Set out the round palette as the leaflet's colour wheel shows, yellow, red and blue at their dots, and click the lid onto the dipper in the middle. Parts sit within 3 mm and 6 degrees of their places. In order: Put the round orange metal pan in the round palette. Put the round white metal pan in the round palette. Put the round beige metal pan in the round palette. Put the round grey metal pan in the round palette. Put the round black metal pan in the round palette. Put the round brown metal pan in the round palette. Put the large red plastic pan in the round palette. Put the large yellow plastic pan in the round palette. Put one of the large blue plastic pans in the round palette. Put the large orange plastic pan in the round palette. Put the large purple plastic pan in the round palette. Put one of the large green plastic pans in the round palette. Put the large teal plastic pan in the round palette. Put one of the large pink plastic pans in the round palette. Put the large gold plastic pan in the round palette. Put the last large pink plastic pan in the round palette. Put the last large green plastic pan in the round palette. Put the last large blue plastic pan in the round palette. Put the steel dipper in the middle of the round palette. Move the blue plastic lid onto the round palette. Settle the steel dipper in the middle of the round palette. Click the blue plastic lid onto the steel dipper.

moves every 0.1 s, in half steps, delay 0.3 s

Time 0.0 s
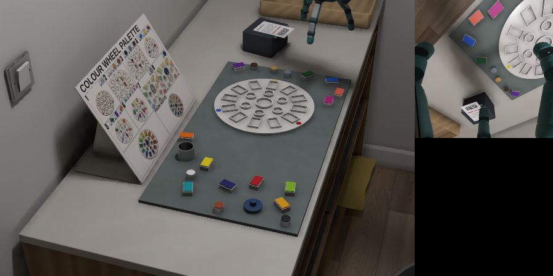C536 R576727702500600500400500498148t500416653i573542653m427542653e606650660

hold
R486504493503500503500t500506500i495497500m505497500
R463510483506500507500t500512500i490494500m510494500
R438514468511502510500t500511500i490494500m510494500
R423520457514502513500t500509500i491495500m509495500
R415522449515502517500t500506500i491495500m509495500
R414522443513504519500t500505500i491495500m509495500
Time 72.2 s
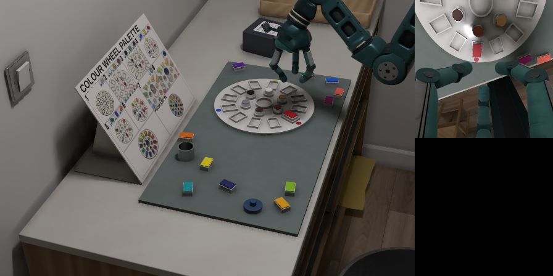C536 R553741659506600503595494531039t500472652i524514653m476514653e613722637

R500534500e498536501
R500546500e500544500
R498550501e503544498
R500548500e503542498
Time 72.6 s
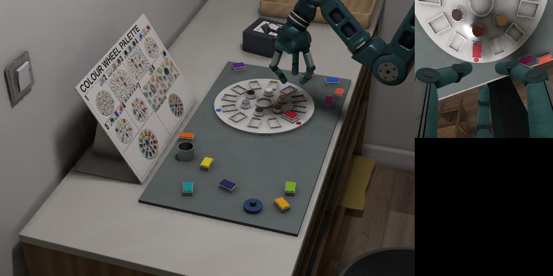C536 R553743659506600503595493531039t500472652i524514653m476514653e613723637

R500538500e500540500
R500522500e493534505
hold
R500500500
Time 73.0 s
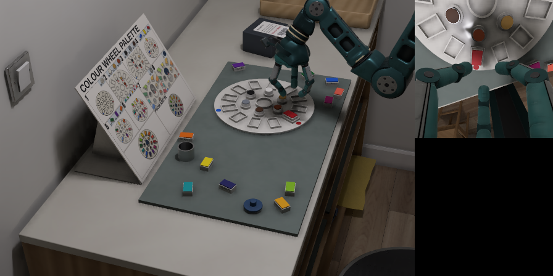C536 R553754659506600503595493531039t500472652i524514653m476514653e613733637

hold
hold
hold
R489502491500492500500i498499499m502499499
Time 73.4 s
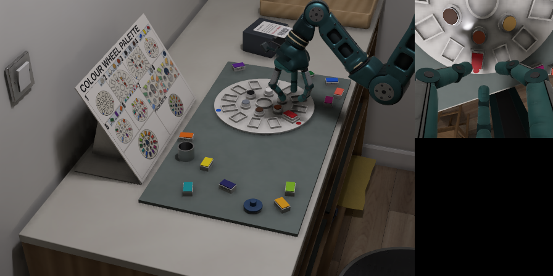C536 R553757659506600503595493531039t500472652i524514653m476514653e612737637

R476504480501484502500t500504499i494496498m506497498
R462504470501476502500t500502500i499499500m501499500
R452506462499470503500i497499499m502499499
R445506455501466504500i502501501m498501501
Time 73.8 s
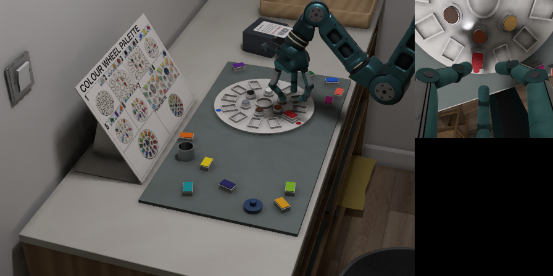C536 R552757658506600503594493533039t500472652i524514653m476514652e612737637

R443506452499466506500
R439506450499466506500
R437506446497464507500
R432508443496464508500
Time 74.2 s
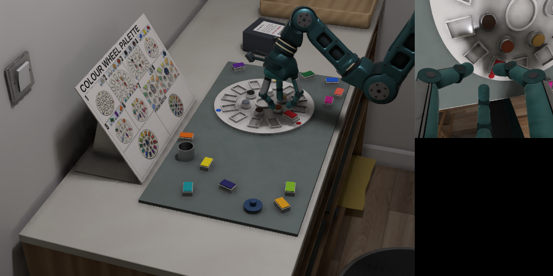C536 R542758650504600505585495552033t500474652i521512652m479512651e607735636

R429508442496466508500
R427508439496468508500
R423508437494470509500
R423508437491472508500
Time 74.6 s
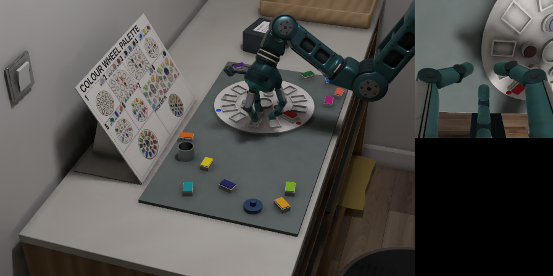C536 R528760639498600503568499573035t500474652i522513653m478513652e598732634

R423508437490476507500
R423508437490480507500
R424506438491484504500
R429506446491488501500
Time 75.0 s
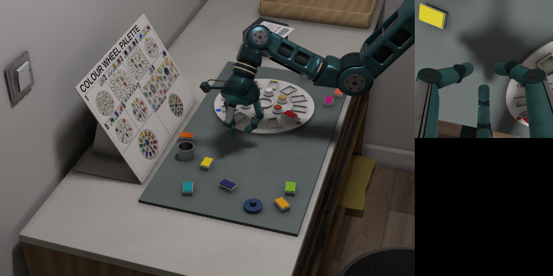C536 R511762625493600498549505587035t500474652i522513653m478513652e586725631

R438506452492494498500
R456504464493500497500
R473502478495502496500
R486500490
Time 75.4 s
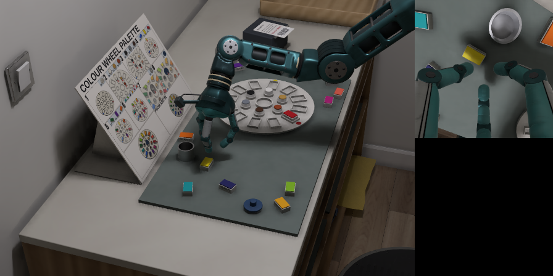C536 R495763611492599491537511592035t500474652i522513653m478513652e572712628

hold
hold
hold
hold
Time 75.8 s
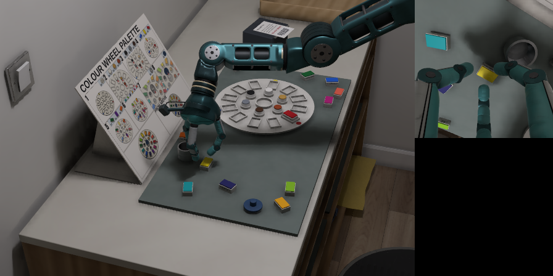C536 R488764605495599487538514592035t500474652i522513653m478513652e563701626

R507512495
R510522490500498500500
R512526489
R510524490500498500500
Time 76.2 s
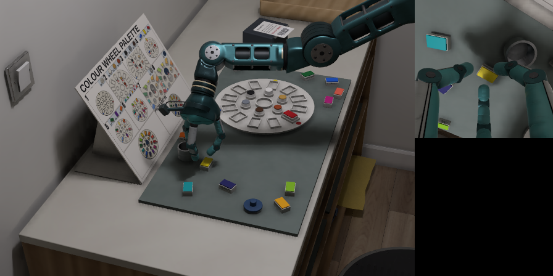C536 R488764605495599487538514592035t500474652i522513653m478513652e563701626

R507522493
R502518496
R500514500
R500510500
